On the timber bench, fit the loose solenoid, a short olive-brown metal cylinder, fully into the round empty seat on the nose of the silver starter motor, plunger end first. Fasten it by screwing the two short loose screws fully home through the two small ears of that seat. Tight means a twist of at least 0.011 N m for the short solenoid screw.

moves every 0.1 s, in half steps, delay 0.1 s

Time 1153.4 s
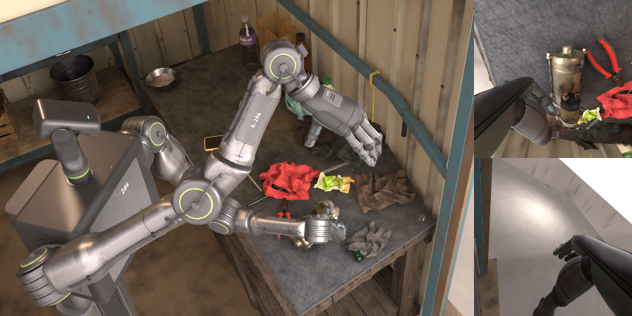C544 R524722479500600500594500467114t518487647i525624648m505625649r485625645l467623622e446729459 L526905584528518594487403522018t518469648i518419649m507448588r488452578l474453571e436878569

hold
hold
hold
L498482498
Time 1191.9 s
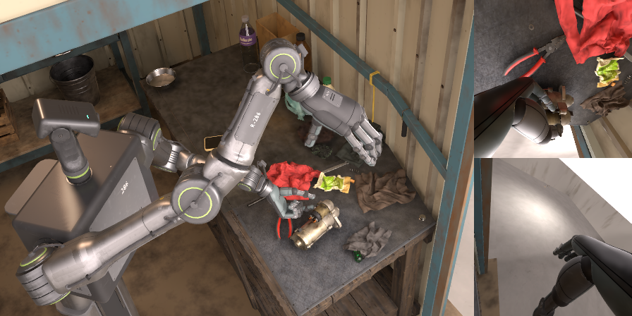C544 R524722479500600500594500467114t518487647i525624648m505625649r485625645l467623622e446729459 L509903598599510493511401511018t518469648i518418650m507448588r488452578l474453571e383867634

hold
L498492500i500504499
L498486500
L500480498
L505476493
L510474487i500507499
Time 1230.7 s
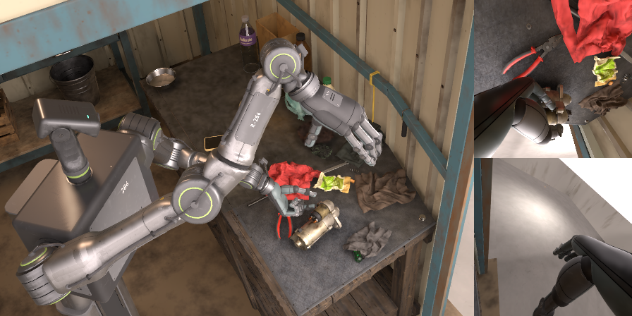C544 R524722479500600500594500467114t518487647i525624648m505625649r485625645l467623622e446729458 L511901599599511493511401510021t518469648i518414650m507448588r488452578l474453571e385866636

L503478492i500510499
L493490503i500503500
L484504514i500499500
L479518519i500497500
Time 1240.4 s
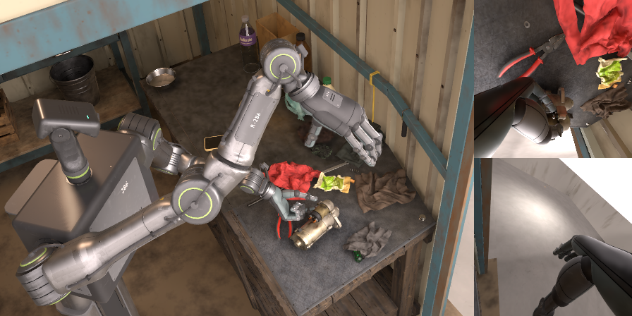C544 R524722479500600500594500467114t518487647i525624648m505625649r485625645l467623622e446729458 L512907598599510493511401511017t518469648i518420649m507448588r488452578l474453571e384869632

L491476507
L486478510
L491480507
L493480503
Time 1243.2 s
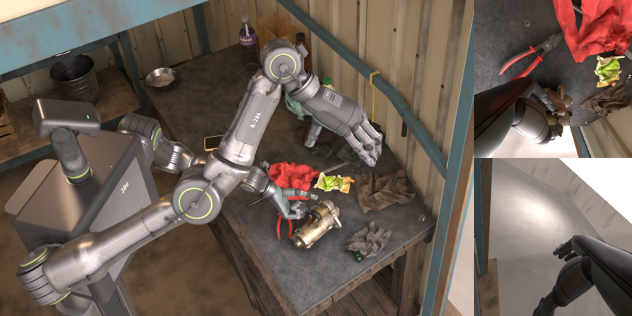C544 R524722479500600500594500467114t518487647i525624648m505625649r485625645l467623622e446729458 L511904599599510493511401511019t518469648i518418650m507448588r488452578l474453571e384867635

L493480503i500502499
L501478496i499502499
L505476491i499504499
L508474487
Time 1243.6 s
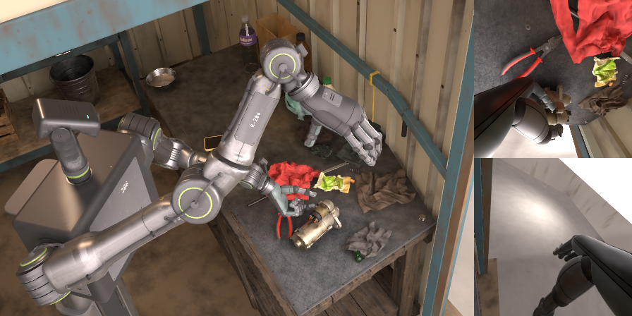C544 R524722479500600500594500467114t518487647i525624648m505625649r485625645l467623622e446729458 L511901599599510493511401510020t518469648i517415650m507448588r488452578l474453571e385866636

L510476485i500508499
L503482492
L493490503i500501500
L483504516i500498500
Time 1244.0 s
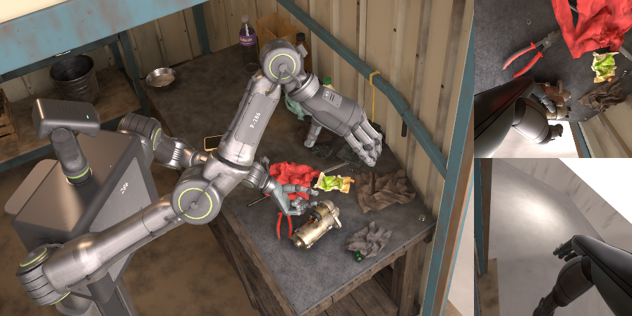C544 R524722478500600500594500467114t518487647i525624648m505625649r485625645l467623622e446729458 L512898598599510493511401511017t518469648i518421649m507448588r488452578l474453571e386866637

L479516519
L481530517
L487538508
L499538496
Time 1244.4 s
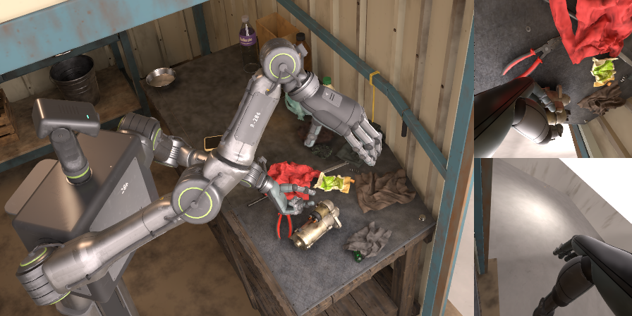C544 R523722479500600500594500467114t518487647i525624648m505625649r485625645l467623622e446729458 L509903601599510492511401511018t518469648i518420649m507448588r488452578l474453571e383865637

L508534485
L515518480
L515502480
L508486489
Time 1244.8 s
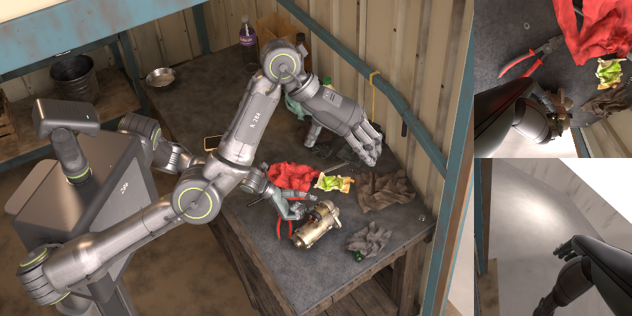C544 R524722479500600500594500467114t518487647i525624648m505625649r485625645l467623622e446729458 L511907599599510493511401511018t518469648i518420649m507448588r488452578l474453571e384869632

L498478498
L491476507
L488480510
L491480509
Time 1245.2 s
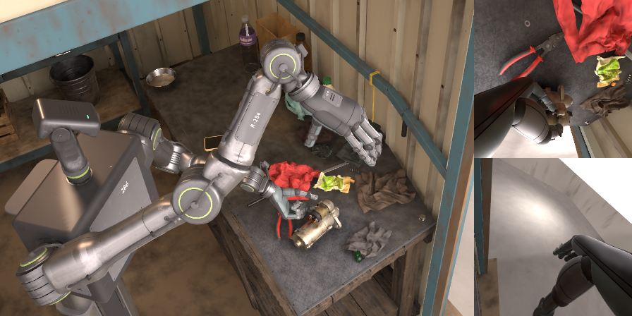C544 R523722479500600500594500467114t518487647i525624648m505625649r485625645l467623622e446729458 L511904599599510493511401511018t518469648i518418649m507448588r488452578l474453571e384867635

L493480503i500502500
L499478496
L505476491i500504500
L510474487
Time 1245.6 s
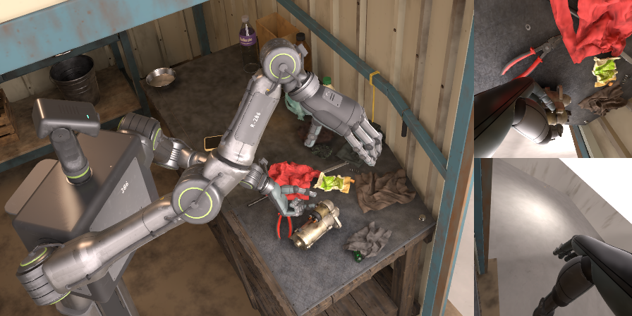C544 R524722479500600500594500467114t518487647i525624648m505625649r485625645l467623622e446729458 L511902600599510493511401510020t518469648i518414650m507448588r488452578l474453571e385866636

L510476485i500508499
L503480492i500509498
L495488503i500504499
L484504514i500499500
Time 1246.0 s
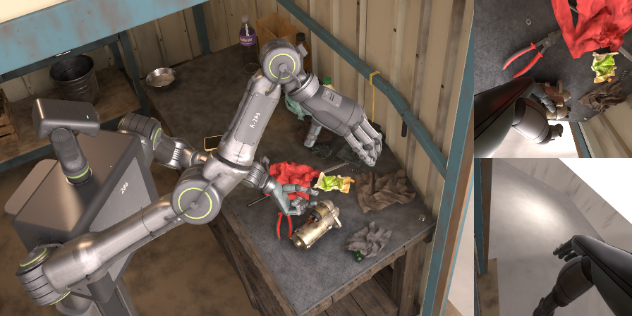C544 R524722478500600500594500467114t518487647i525624648m505625649r485625645l467623622e446729458 L512898598599510493511401511016t518469648i518422649m507448588r488452578l474453571e386865637

L479516519
L481530515i500498500
L487538508
L499538496
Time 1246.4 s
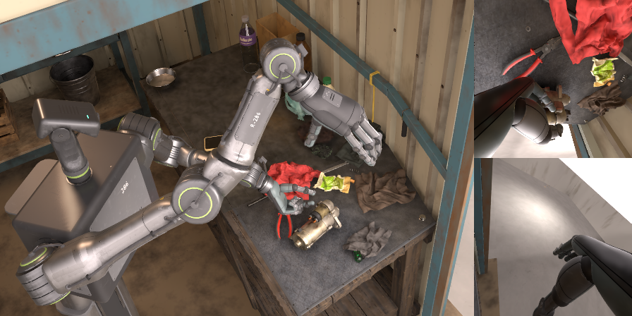C544 R523722479500600500594500467114t518487647i525624648m505625649r485625645l467623622e446729458 L509903601599510492511401511017t518469648i518420649m507448588r488452578l474453571e383865637

L508534487
L515518480
L515502482
L508486489
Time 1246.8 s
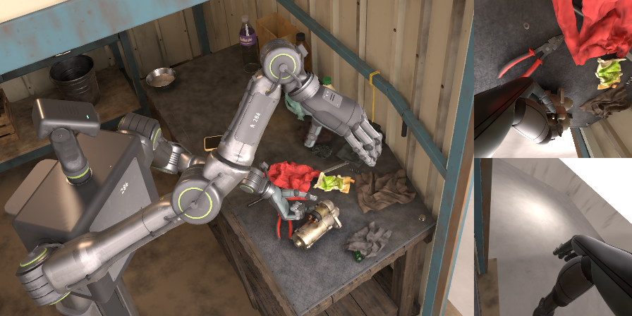C544 R524722479500600500594500467114t518487647i525624648m505625649r485625645l467623622e446729458 L512907599599510493511401511017t518469648i518420649m507448588r488452578l474453571e384869633

L498478498
L491476505
L486480510
L491480507
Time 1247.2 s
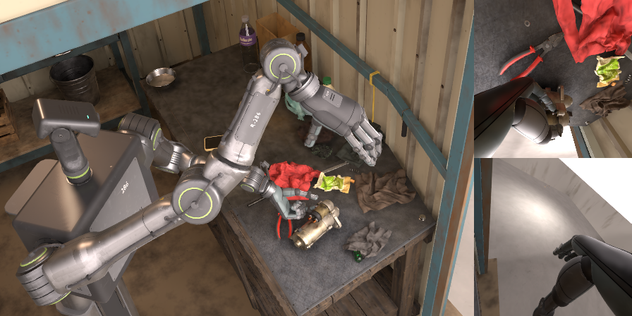C544 R524722479500600500594500467114t518487647i525624648m505625649r485625645l467623622e446729458 L511904599599510493511401511018t518469648i518418649m507448588r488452578l474453571e384867635

L493478503
L501478496
L505476493i500503500
L510476487i500506499
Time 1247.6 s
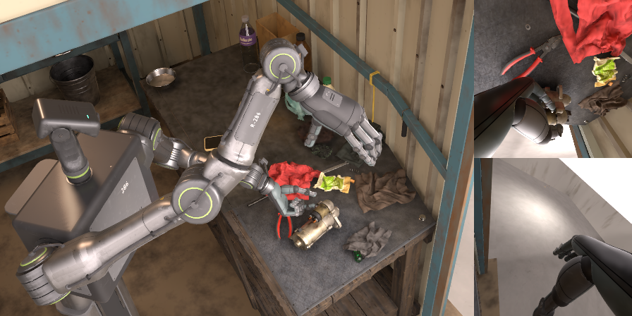C544 R524722479500600500594500467114t518487647i525624648m505625649r485625645l467623622e446729458 L511901600599511493511401510021t518469648i518413650m507448588r488452578l474453571e385866637

L510476487i500509499
L503478492i500510499
L496486501
L484504514i500499500
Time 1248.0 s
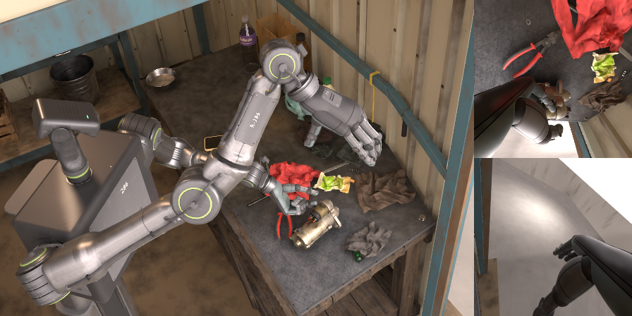C544 R524722478500600500594500467114t518487647i525624648m505625649r485625645l467623622e446729458 L512898598599510493511401511016t518469648i518422649m507448588r488452578l474453571e387865637

L479518519
L481532517
L489538508
L499538496
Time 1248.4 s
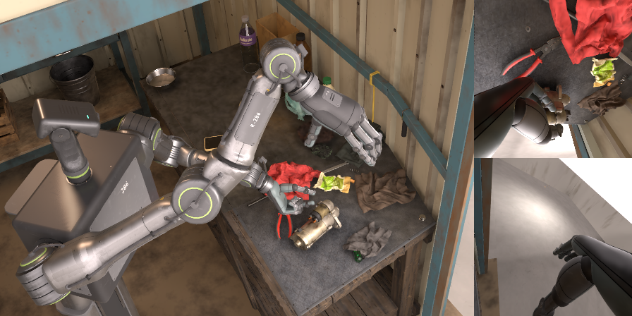C544 R523722479500600500594500467114t518487647i525624648m505625649r485625645l467623622e446729458 L509903601599510492511401511017t518469648i518420649m507448588r488452578l474453571e383865637

L508532485
L515518480
L515502480
L508488489
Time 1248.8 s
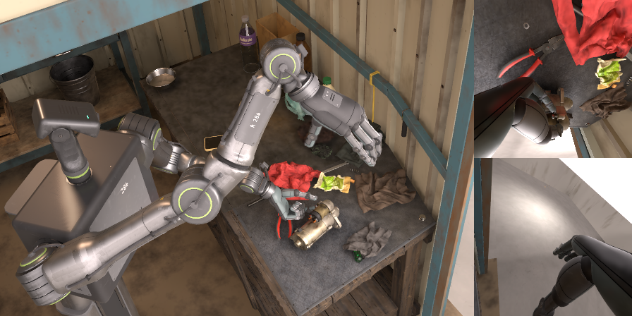C544 R524722479500600500594500467114t518487647i525624648m505625649r485625645l467623622e446729458 L512907599599510493511401511017t518469648i518420649m507448588r488452578l474453571e384869633

L498478498
L491476507
L486478510
L489480506
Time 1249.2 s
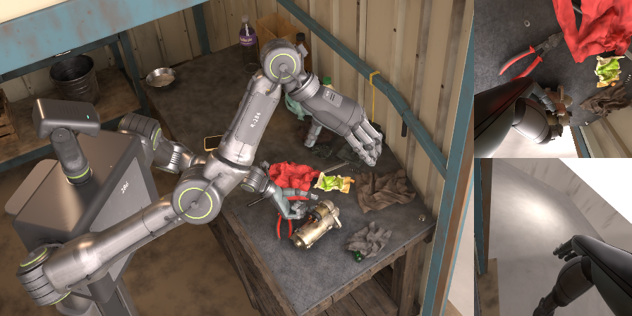C544 R524722479500600500594500467114t518487647i525624648m505625649r485625645l467623622e446729458 L511904599599510493511401511018t518469648i518418649m507448588r488452578l474453571e384867635

L493478503
L501478496
L505476493
L510476487i500506499
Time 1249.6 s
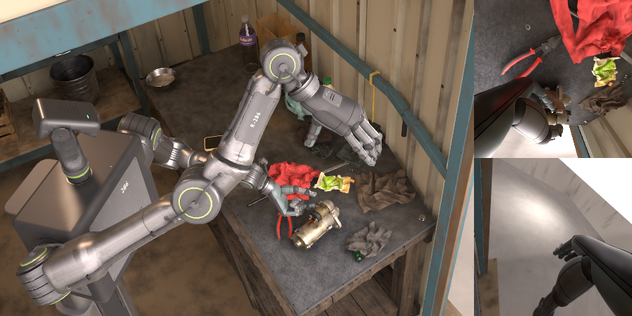C544 R524722479500600500594500467114t518487647i525624648m505625649r485625645l467623622e446729458 L511901600599511493511401510021t518469648i518414650m507448588r488452578l474453571e385866637

L510476487i500508498
L505480493i500509498
L495488503i500502500
L484504514i500499501
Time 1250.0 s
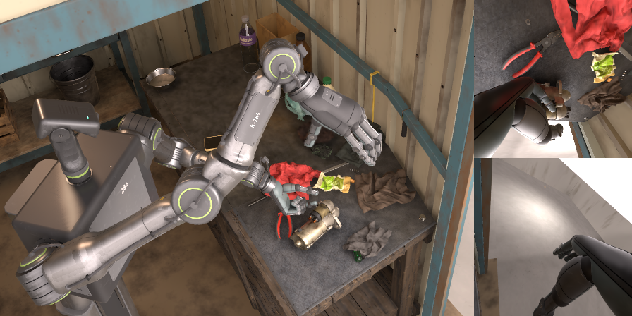C544 R524722478500600500594500467114t518487647i525624648m505625649r485625645l467623622e446729458 L512898598599510493511401511017t518469648i518422648m507448588r488452578l474453571e387865637

L479516519
L481530515
L486536510
L491528503
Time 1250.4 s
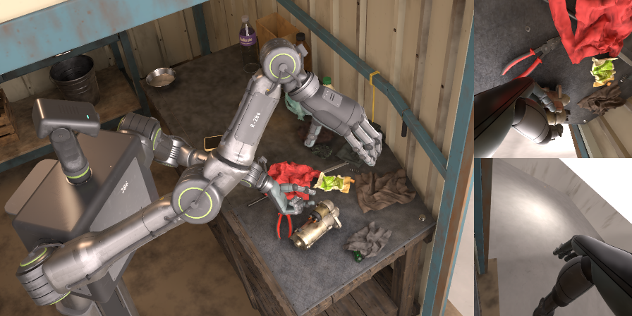C544 R523722479500600500594500467114t518487647i525624648m505625649r485625645l467623622e446729458 L510902601599510492511401511018t518469648i518420649m507448588r488452578l474453571e383865638

L496516499
hold
hold
hold
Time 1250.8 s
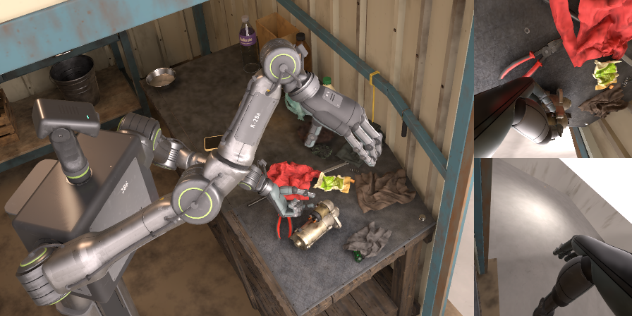C544 R524722479500600500594500467114t518487647i525624648m505625649r485625645l467623622e446729458 L509905601599510493511401511018t518469648i518420649m507448588r488452578l474453571e382866636

L503508492
L508516485
L513514480
L513502480
L508488487
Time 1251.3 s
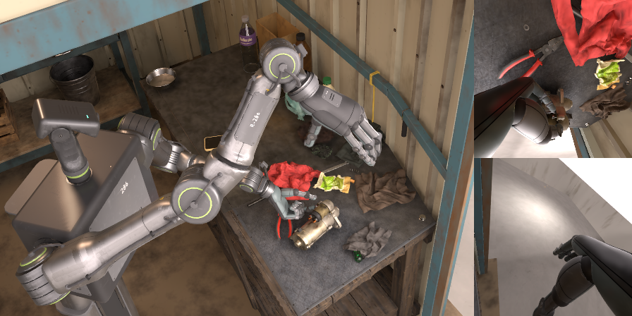C544 R523722479500600500594500467114t518487647i525624648m505625649r485625645l467623622e446729458 L511907599599510493511401511018t518469648i518420649m507448588r488452578l474453571e384869633

L498478498
L491476507
L486478512
L489478508
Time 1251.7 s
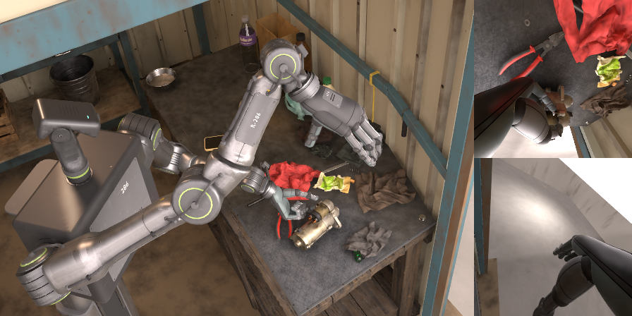C544 R524722479500600500594500467114t518487647i525624648m505625649r485625645l467623622e446729458 L511905599599510493511401511018t518469648i518418650m507448588r488452578l474453571e384867635

L493478503
L501476496
L505474491
L510474485
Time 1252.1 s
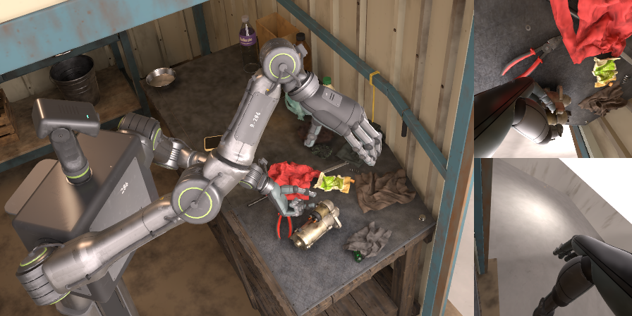C544 R523722479500600500594500467114t518487647i525624648m505625649r485625645l467623622e446729458 L510902600599510493511401510019t518469648i518416650m507448588r488452578l474453571e385866637

L512476486i499504499
L503484494i499501499
L493490503
L484504514i500499500
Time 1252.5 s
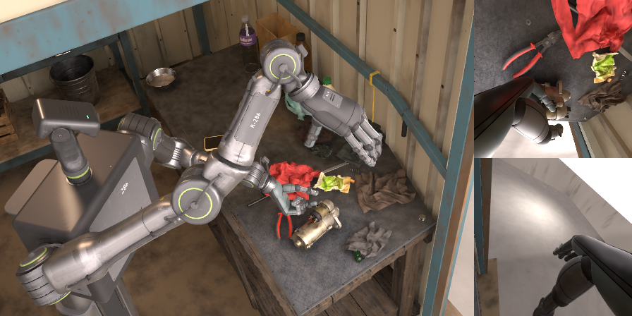C544 R524722478500600500594500467114t518487647i525624648m505625649r485625645l467623622e446729458 L512898598599510493511401511017t518469648i518420649m507448588r488452578l474453571e386865637

L479518519
L481532515
L489540508
L499538496
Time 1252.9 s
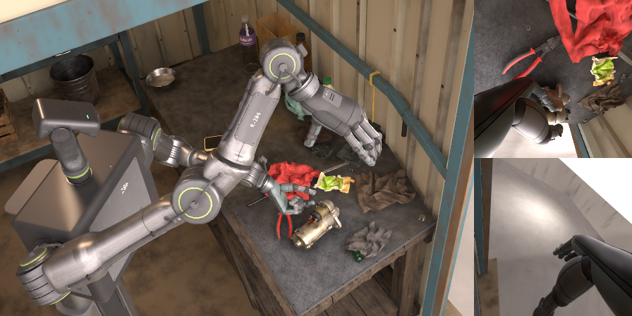C544 R523722479500600500594500467114t518487647i525624648m505625649r485625645l467623622e446729458 L510902601599510493511401511018t518469648i518419649m507448588r488452578l474453571e383865637

L508532487
L513518480
L515504480
L508490489
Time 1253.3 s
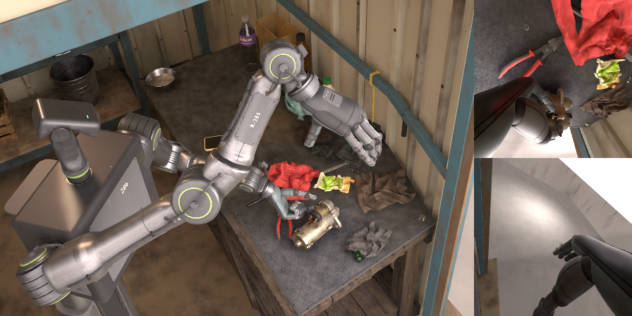C544 R524722479500600500594500467114t518487647i525624648m505625649r485625645l467623622e446729458 L511907599599510493510401511018t518469648i518419649m507448588r488452578l474453571e384869632

L498478498
L491476507
L486478510
L489478508
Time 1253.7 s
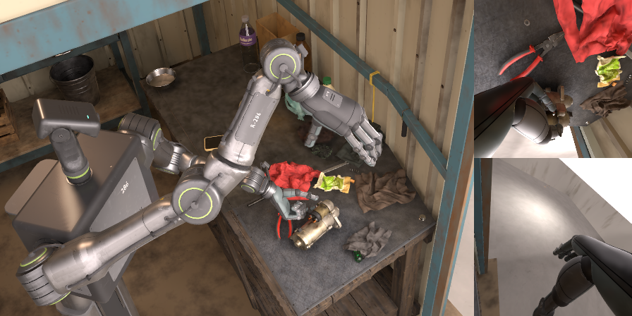C544 R524722479500600500594500467114t518487647i525624648m505625649r485625645l467623622e446729458 L511905599599510493511401511018t518469648i518418649m507448588r488452578l474453571e384867635

L493478505
L500476498i500501500
L505474491
L510474485i500505499
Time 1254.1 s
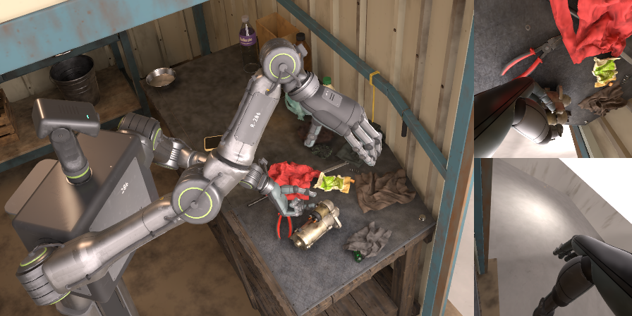C544 R523722479500600500594500467114t518487647i525624648m505625649r485625645l467623622e446729458 L510902600599511493511401510020t518469648i518415650m507448588r488452578l474453571e385865637

L512476486i500505499
L503484494i500502500
L493490503i500500501
L484504514i500499500
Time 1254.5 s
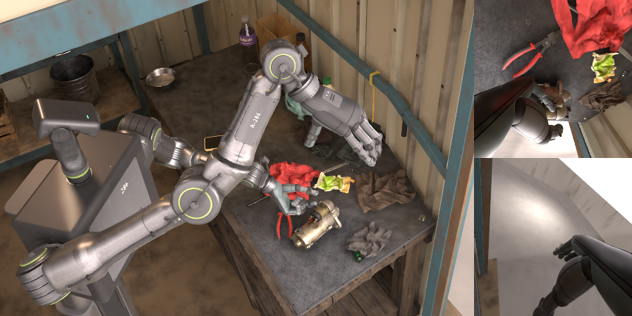C544 R524722478500600500594500467114t518487647i525624648m505625649r485625645l467623622e446729458 L512898598599510493511401511017t518469648i518420649m507448588r488452578l474453571e387865637

L479518519
L481532515
L489538508
L499538496
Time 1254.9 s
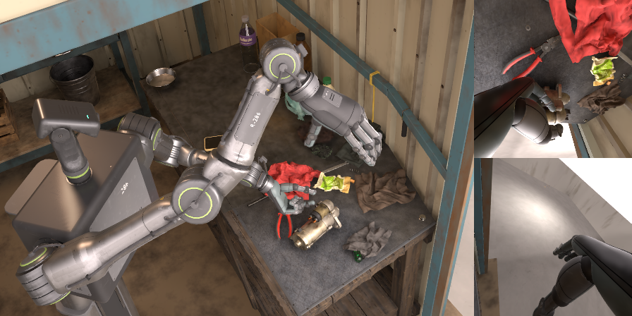C544 R523722479500600500594500467114t518487647i525624648m505625649r485625645l467623622e446729458 L510902601599510493511401511018t518469648i518419649m507448588r488452578l474453571e383865637

L508534487
L513518480
L515504480
L506488489
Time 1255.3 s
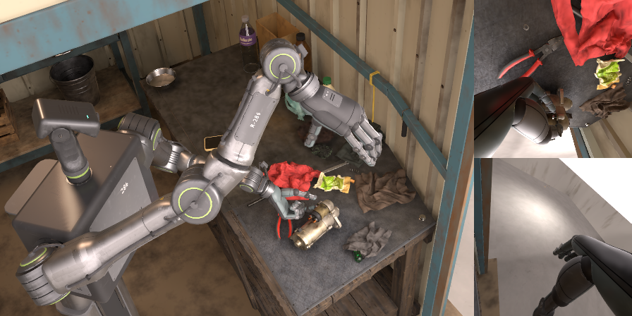C544 R524722479500600500594500467114t518487647i525624648m505625649r485625645l467623622e446729458 L511907599599510493510401511018t518469648i518419649m507448588r488452578l474453571e384869633

L498480498
L491476507
L488478510
L489478508
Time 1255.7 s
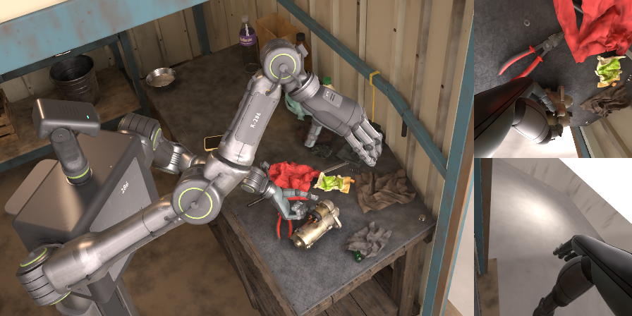C544 R524722479500600500594500467114t518487647i525624648m505625649r485625645l467623622e446729458 L511905599599510493511401511018t518469648i518418649m507448588r488452578l474453571e384867635

L493478503i499501500
L498476498
L505474493
L510474487i500503500
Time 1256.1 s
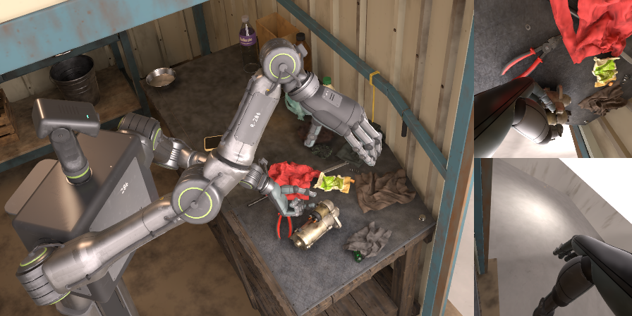C544 R523722479500600500594500467114t518487647i525624648m505625649r485625645l467623622e446729458 L510902600599510493511401510019t518469648i518416650m507448588r488452578l474453571e385865637

L513476484
L507480491i501508499
L498486502i501510498
L490500513i501512498
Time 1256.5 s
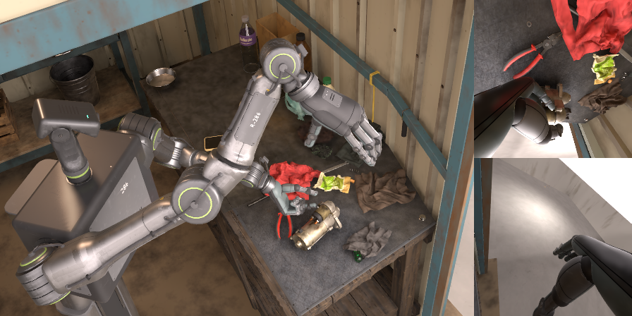C544 R524722479500600500594500467114t518487647i525624648m505625649r485625645l467623622e446729458 L512899598599511493512401511021t518469648i517412650m507448588r488452578l474453571e386865637

L483512518i501514497
L484526514i502516497
L489534506i502516497
L497540495i500502500
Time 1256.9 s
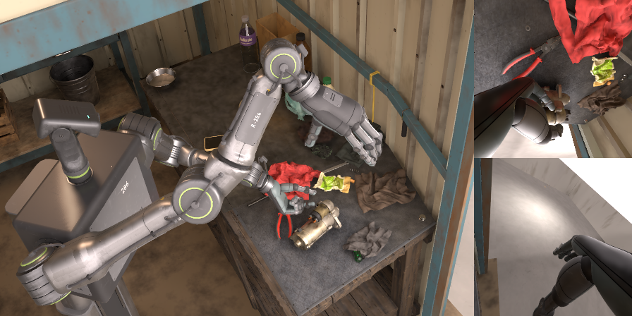C544 R523722479500600500594500467114t518487647i525624648m505625649r485625645l467623622e446729458 L510902601599510492511401511015t518469648i519424648m507448588r488452578l474453571e383865637

L508536487i499495501
L515520482i499493501
L515506482
L506490489
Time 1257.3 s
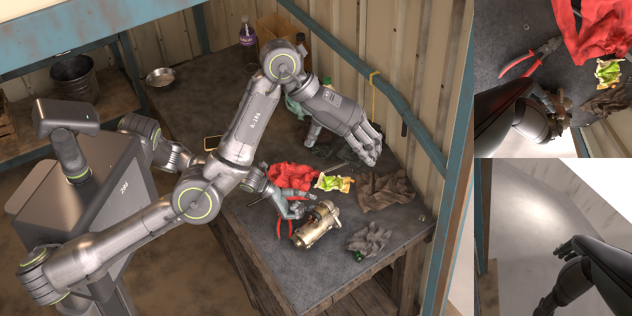C544 R524722479500600500594500467114t518487647i525624648m505625649r485625645l467623622e446729458 L511907599599510492510401511017t518469648i518421649m507448588r488452578l474453571e384869633

L496478497
L489474506
L486476510
L491480509i500501500
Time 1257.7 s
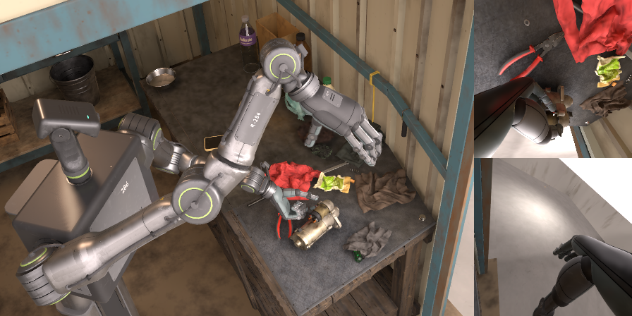C544 R523722479500600500594500467114t518487647i525624648m505625649r485625645l467623622e446729458 L511904599599510493511401511018t518469648i518418649m507448588r488452578l474453571e384867635

L495478503
L500476498
L505474493
L510474487i500505499
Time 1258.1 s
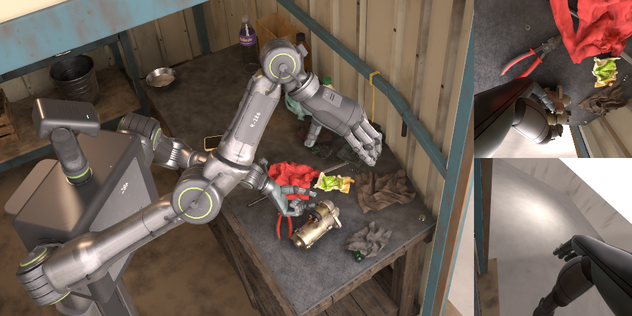C544 R524722479500600500594500467114t518487647i525624648m505625649r485625645l467623622e446729458 L511902600599511493511401510020t518469648i518415650m507448588r488452578l474453571e385865637

L512476486i500506499
L503484492i500502500
L493490503
L484504514i500499500
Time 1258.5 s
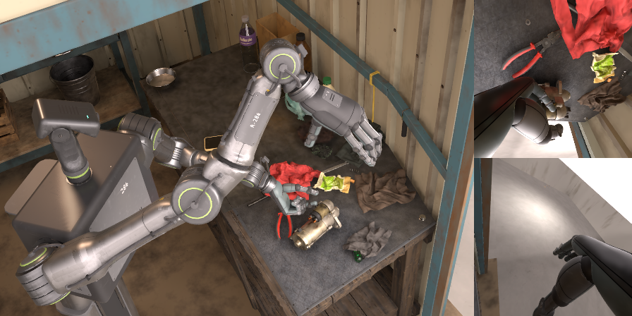C544 R524722478500600500594500467114t518487647i525624648m505625649r485625645l467623622e446729458 L512898598599510493511401511017t518469648i518420649m507448588r488452578l474453571e387865637

L479518519
L481532515
L486538510
L491528503
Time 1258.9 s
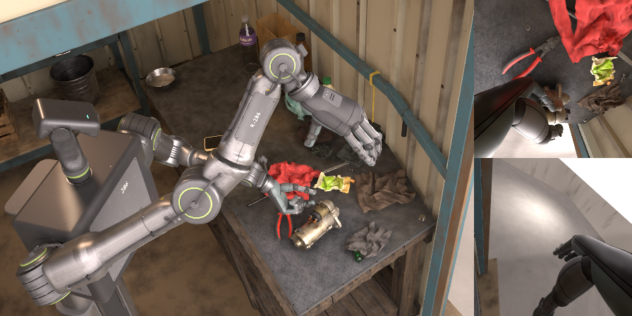C544 R523722479500600500594500467114t518487647i525624648m505625649r485625645l467623622e446729458 L510902601599510493511401511018t518469648i518419649m507448588r488452578l474453571e383865638

hold
hold
hold
L498498500
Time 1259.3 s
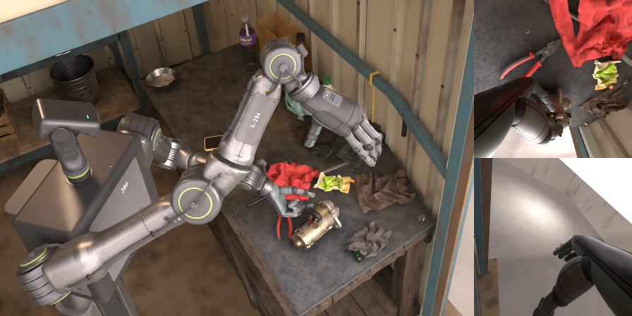C544 R523722479500600500594500467114t518487647i525624648m505625649r485625645l467623622e446729458 L509905601599510493511401511018t518469648i518419649m507448588r488452578l474453571e382866636

hold
L503502494
L508512487
L513516482
L515508480
L511496483
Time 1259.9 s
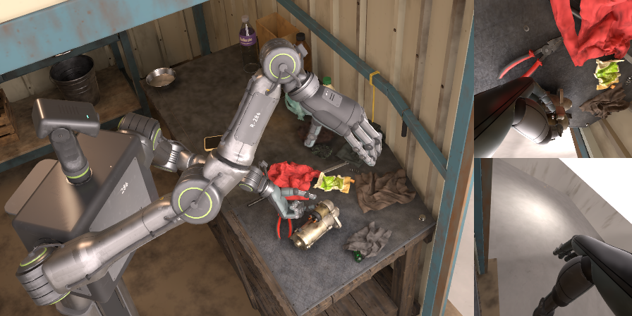C544 R524722479500600500594500467114t518487647i525624648m505625649r485625645l467623622e446729458 L511907600599510493511401511018t518469648i518419649m507448588r488452578l474453571e384868633

L503482492
L493476503
L488476510
L486478512
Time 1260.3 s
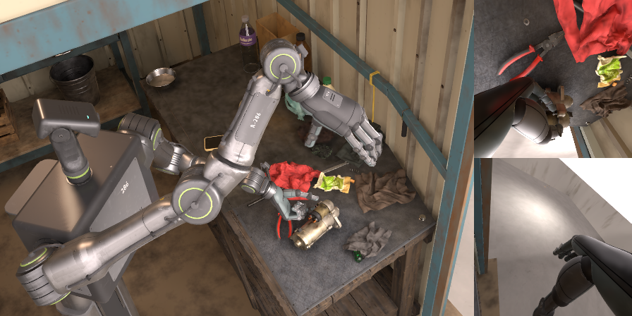C544 R524722479500600500594500467114t518487647i525624648m505625649r485625645l467623622e446729458 L512905599599510493511401511018t518469648i518418649m507448588r488452578l474453571e384867634

L491478507
L496478499
L503476494
L508476489i499502500
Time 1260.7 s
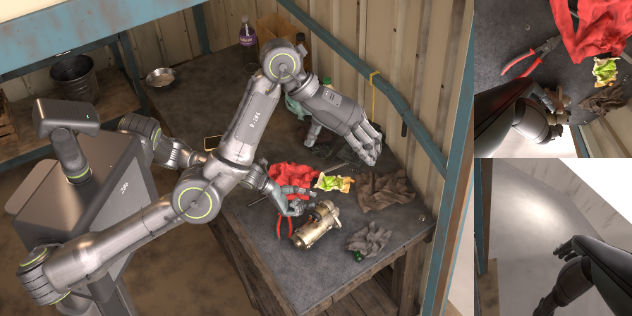C544 R523722479500600500594500467114t518487647i525624648m505625649r485625645l467623622e446729458 L511902600599510493511401511019t518469648i518418649m507448588r488452578l474453571e384865637

L512474486i499503500
L510478487i499505500
L500486498i500502500
L489498508i500501500
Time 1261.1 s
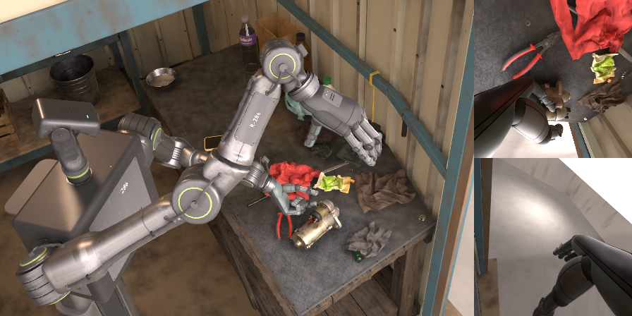C544 R524722479500600500594500467114t518487647i525624648m505625649r485625645l467623622e446729458 L512899598599510493511401511018t518469648i518420649m507448588r488452578l474453571e387865637

L479512517i500499500
L479524517
L484536514
L493540503
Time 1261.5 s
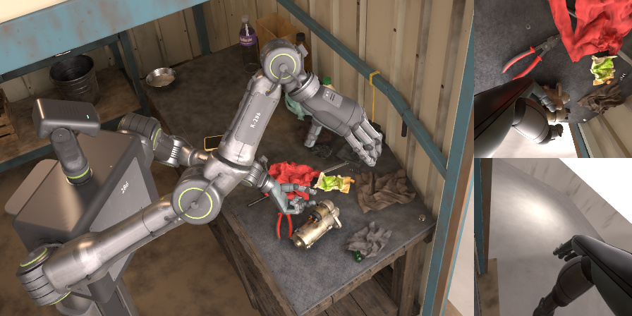C544 R523722479500600500594500467114t518487647i525624648m505625649r485625645l467623622e446729458 L510901601599510493511401511018t518469648i518419649m507448588r488452578l474453571e383865638

L503538490
L513526482
L515510478
L511496483
